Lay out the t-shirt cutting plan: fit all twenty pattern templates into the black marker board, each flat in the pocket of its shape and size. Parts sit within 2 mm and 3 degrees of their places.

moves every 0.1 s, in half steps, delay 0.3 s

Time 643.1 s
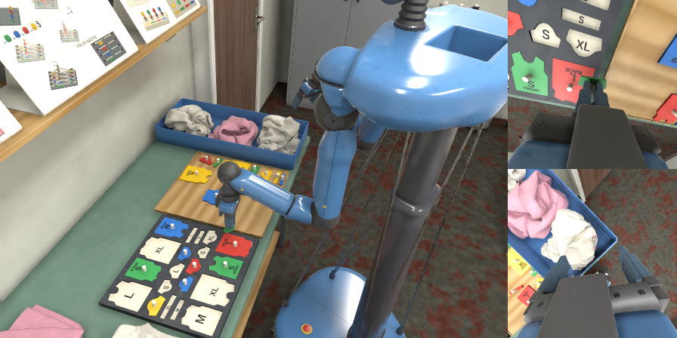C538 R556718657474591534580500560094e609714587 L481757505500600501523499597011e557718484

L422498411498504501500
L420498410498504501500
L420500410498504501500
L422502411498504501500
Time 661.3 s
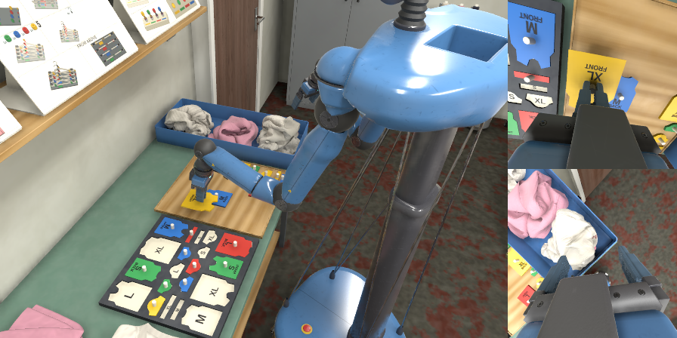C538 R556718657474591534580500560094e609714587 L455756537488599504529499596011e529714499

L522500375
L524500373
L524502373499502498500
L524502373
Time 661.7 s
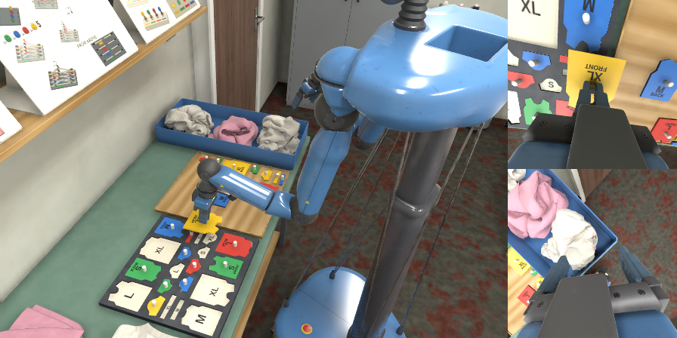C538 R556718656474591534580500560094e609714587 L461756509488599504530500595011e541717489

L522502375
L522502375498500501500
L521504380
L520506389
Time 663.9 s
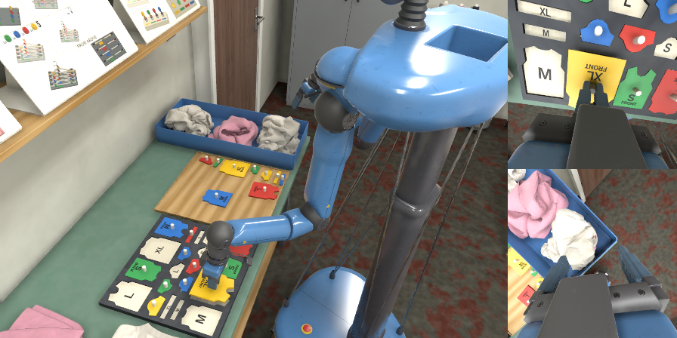C538 R556718657474591534580500560094e609714587 L473761449488599504532500595011e549718483

L500508500
L500506500500500500517
hold
hold
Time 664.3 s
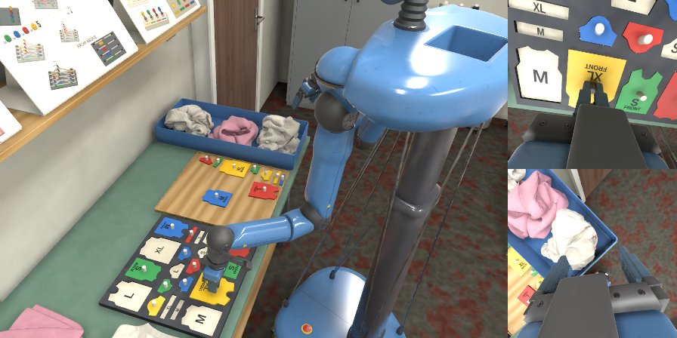C538 R556718656474591534580500560094e609714587 L473765449488599504532500595011e550718483

hold
hold
hold
L502494499
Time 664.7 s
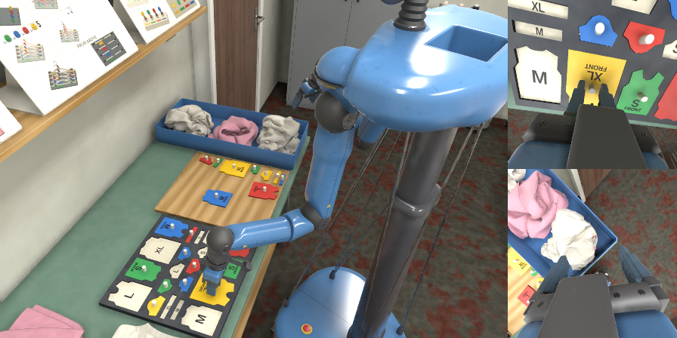C538 R556718657474591534580500560094e609714587 L473766449488599504532500595028e550718483

L503486500
L501478502
L500474503
L497476510
L498480524
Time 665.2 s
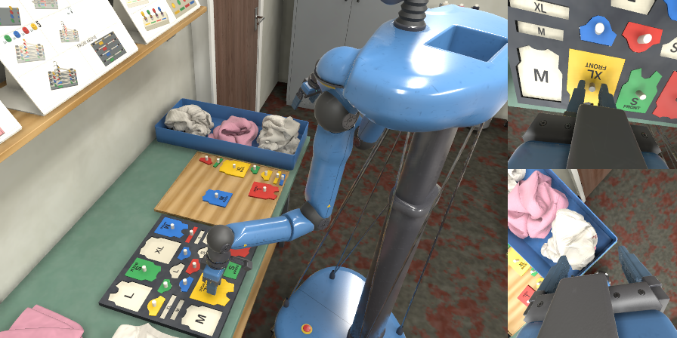C538 R556718656474591534580500560094e609714587 L473764449488599504532500595028e550718483

L498486547499498498500
L498492570500496497500
L496496594500494497500
L494496610499494496500
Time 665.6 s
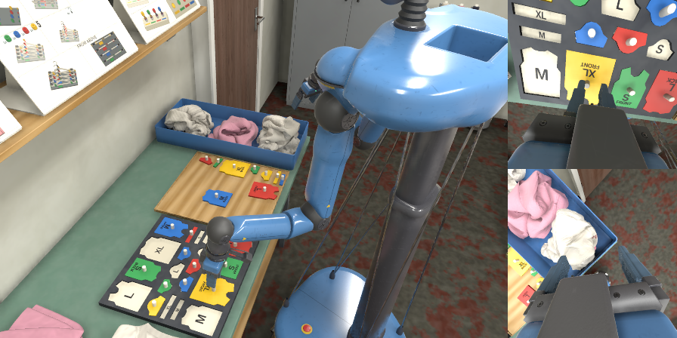C538 R556718656474591534580500560094e609714587 L473759453488599504531500595028e550718483

L493498616499496496500
L493500616500496497500
L495500618500494497500
L495500618500494497500
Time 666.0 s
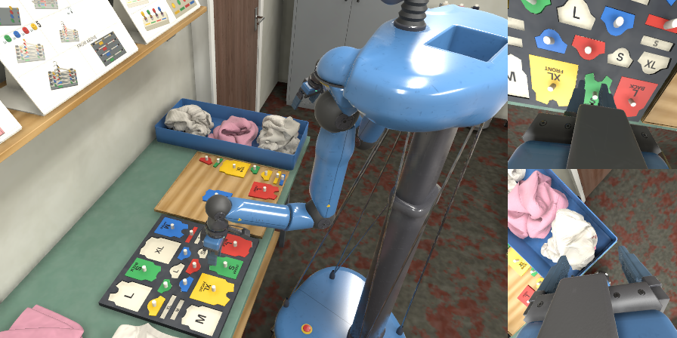C538 R556718657474591534580500560094e609714587 L472758475491600502527500596028e553718485

L495500618502494496500
L495500618502494496500
L492500617500496497500
L492500617500496497500
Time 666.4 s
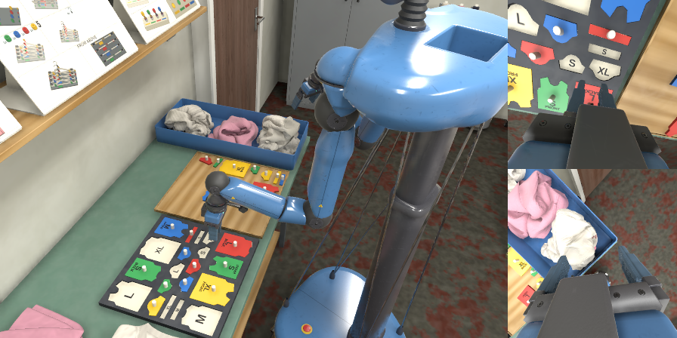C538 R556718656474591534580500560094e609714587 L471758501494600501523501597028e551718485

L493500619502494496500
L495500618502494496500
L495502612502494496500
L494504603500496497500
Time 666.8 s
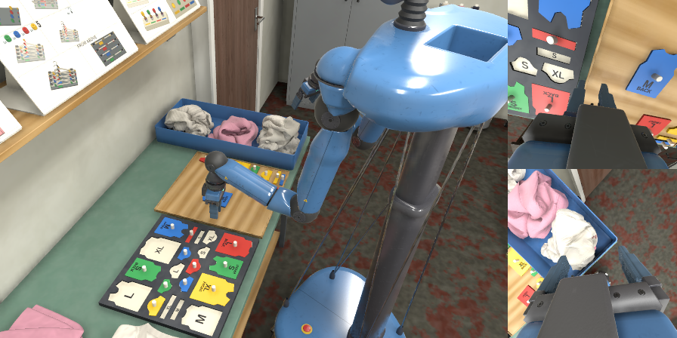C538 R556718656474591534580500560094e609714587 L469758527496600500520501598028e542717490

L495504582500496497500
L495506559
L497506535502498499500
L497504520
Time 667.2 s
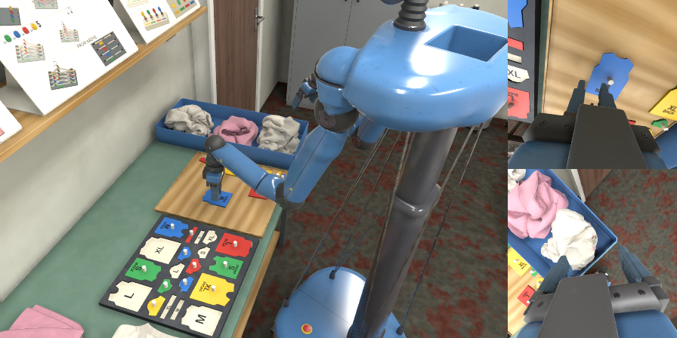C538 R556718657474591534580500560094e609714587 L468759550499600499516501599028e532714501

L499502508
hold
hold
hold
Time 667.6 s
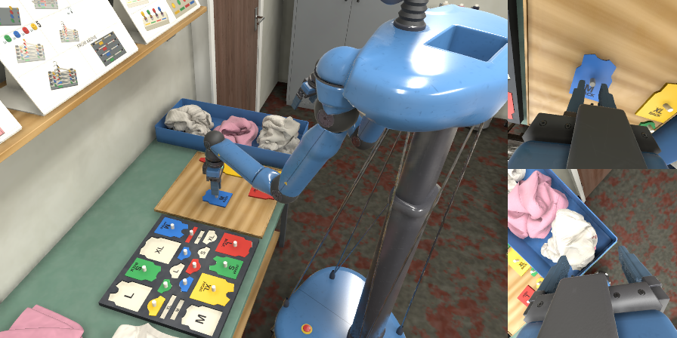C538 R556718657474591534580500560094e609714587 L467761557500600500514500599028e528712506

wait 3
L502510499
L502520499
L502524499
L500524500500500500472
L500518500
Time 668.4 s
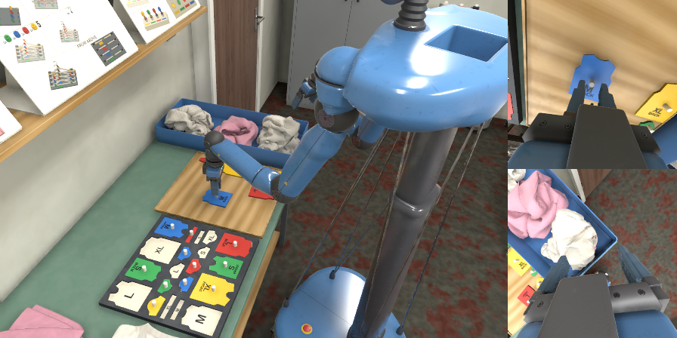C538 R556718657474591534580500560094e609714587 L467761557500600500514500599028e528712506

L500510500
hold
hold
hold
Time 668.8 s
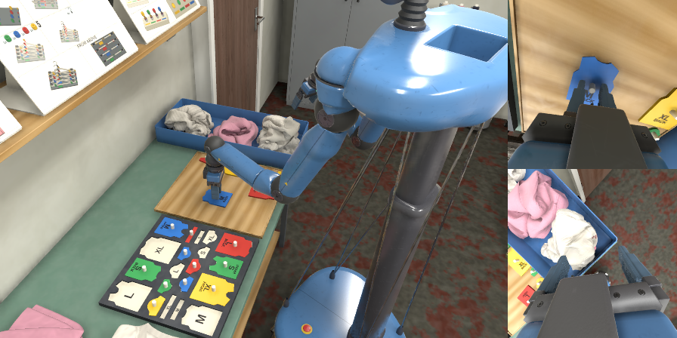C538 R556718657474591534580500560094e609714587 L467766557500600500514500599023e529712506

L500502500
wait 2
L500492500
L500480500
L500468500
L500460497
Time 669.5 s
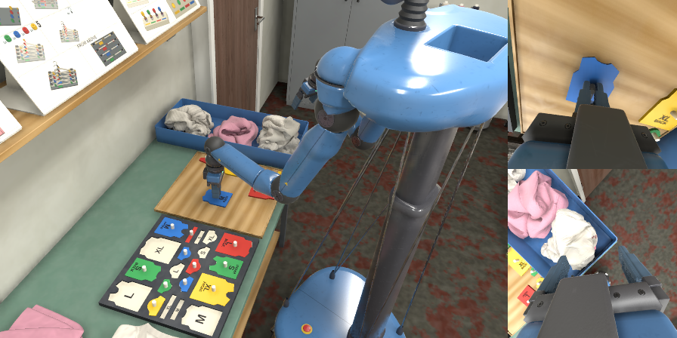C538 R556718656474591534580500560094e609714587 L468767557500600500514500599011e529712506

L500464487
L499474473
L498484448
L499490423
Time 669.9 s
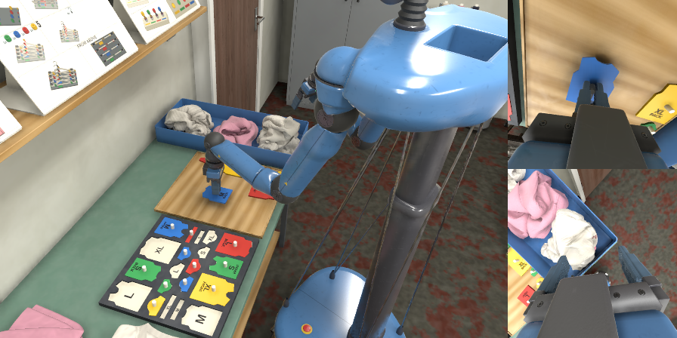C538 R556718657474591534580500560094e609714587 L468761557500600500514500599011e528712506

L499494397
L499498380
L498498373
L497500371
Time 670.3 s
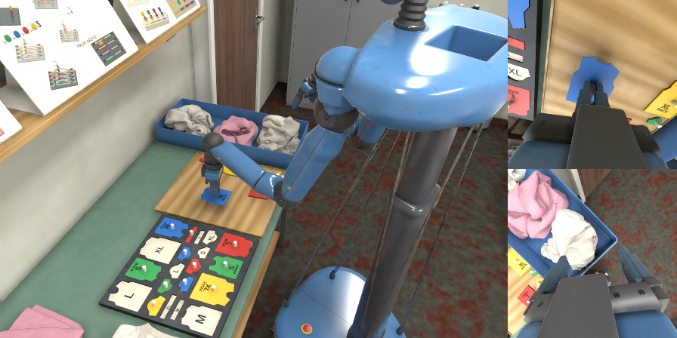C538 R556718657474591534580500560094e609714587 L467757546500600500514500599011e531714501

L498500373
L496500374
L495500372
L497500371
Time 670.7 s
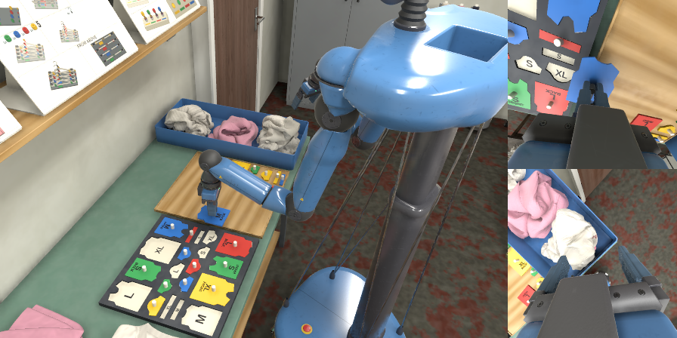C538 R556718656474591534580500560094e609714587 L467756519500600501514499599011e539717490

L497500371
L497500371
L497500371
L497500371
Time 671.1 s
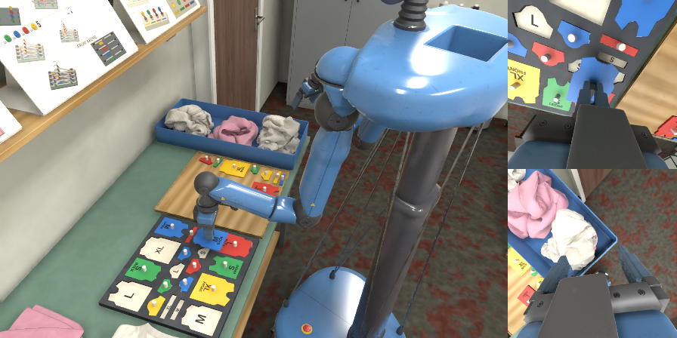C538 R556718657474591534580500560094e609714587 L466756490500600501514499599011e544717486

L496500370
L495502372
L496502380
L496504387
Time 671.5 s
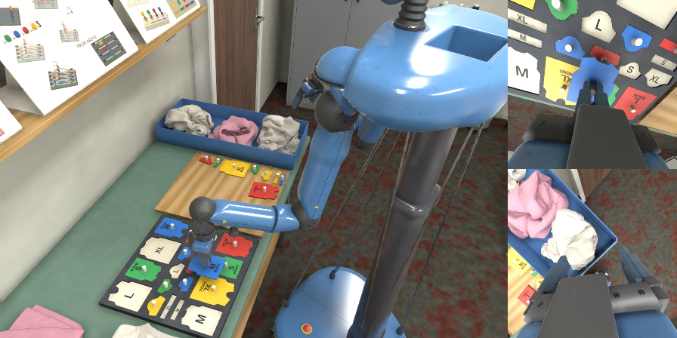C538 R556718657474591534580500560094e609714587 L466756462500600501514499599011e541717482

L496506410
L497506434
L498504458
L499502478
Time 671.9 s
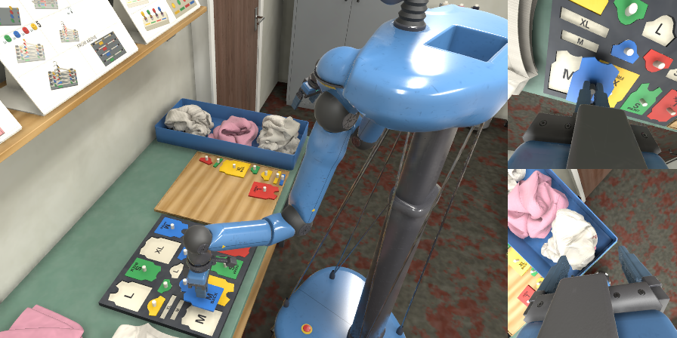C538 R556718656474591534580500560094e609714587 L466757435500600501514499599011e534715474

L498502491
hold
hold
hold
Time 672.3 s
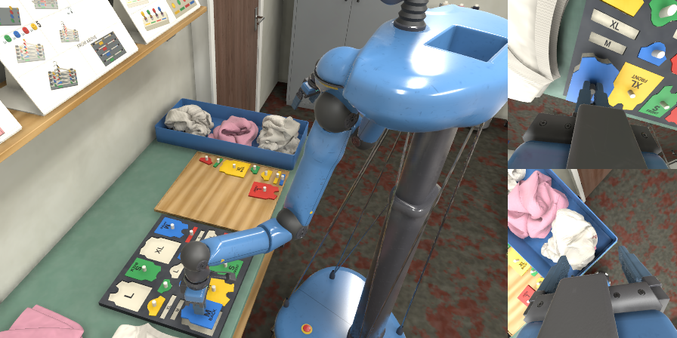C538 R556718656474591534580500560094e609714587 L466758425500600500514500599011e531714469

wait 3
L500510500
L502520499
L502524499
L500522500
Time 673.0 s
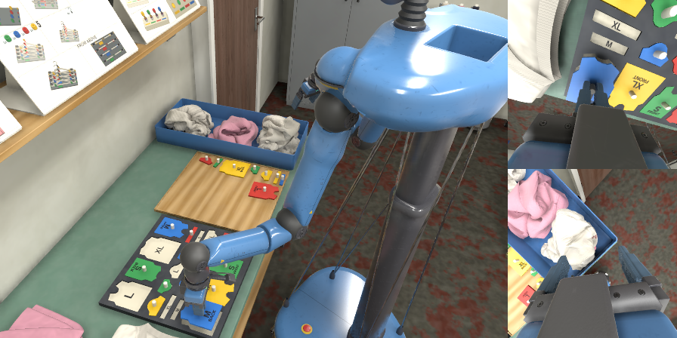C538 R556718656474591534580500560094e609714587 L465759425500600500514500599011e531714469

L500518500
L500514500
L500510500
L500506500500500500517
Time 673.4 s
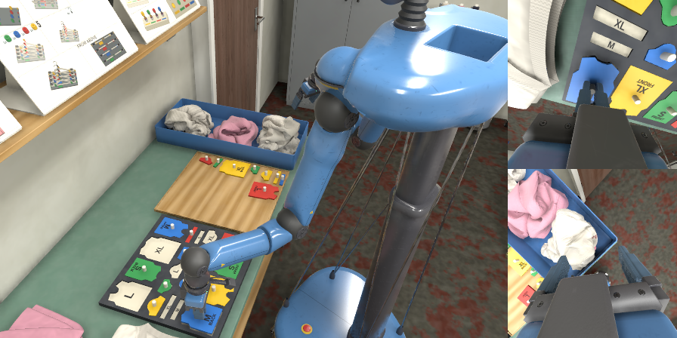C538 R556718656474591534580500560094e609714587 L465764425500600500514500599011e531714470

hold
hold
hold
hold
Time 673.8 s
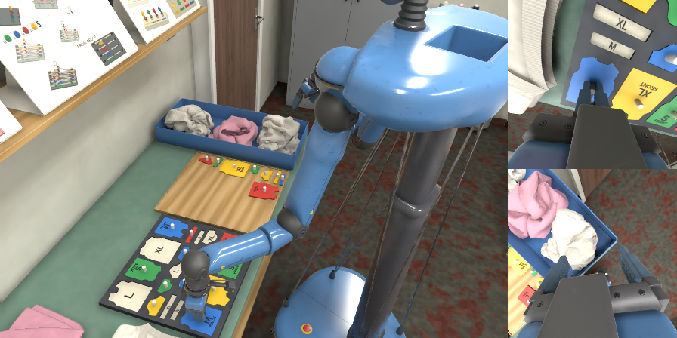C538 R556718657474591534580500560094e609714587 L465766425500600500514500599011e531714470

hold
hold
hold
L501494502
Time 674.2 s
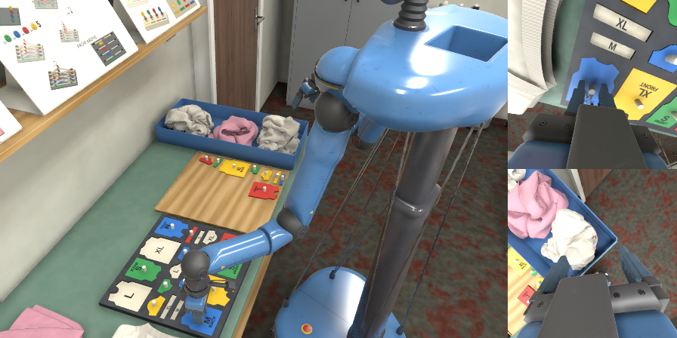C538 R556718656474591534580500560094e609714587 L465766425500600500514500599028e531714470

L501486502
L500478500
L501474502
L505476509500504500500
L508480524500510500500
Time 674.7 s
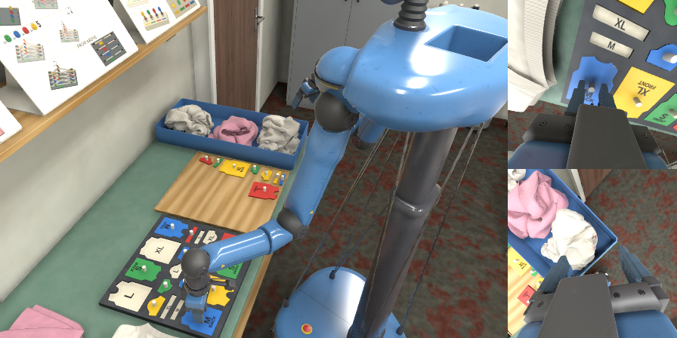C538 R556718656474591534580500560094e609714587 L466764425500600500514500599028e531714470

L515486546501518502500
L522490569501528502500
L531494590501538502500
L536498606501544502500
